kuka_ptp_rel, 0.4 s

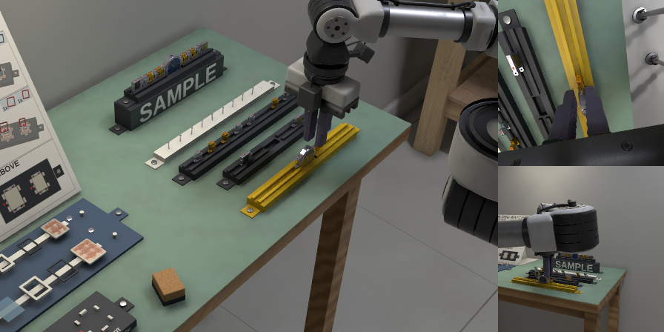R joints 99 95 -80 130 100 -95 -45, 541 -203 877, 0 -1 -100, -97 23 -1, 12. Torso joints 546. Camera 227 855 1688, 29 -72 -63, -90 -42 7

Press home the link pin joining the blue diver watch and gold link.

PTP_REL {A1 -0.31, A2 -0.03, A3 0.30, A4 -2.06, A5 -0.03, A6 -0.62, A7 -1.68}
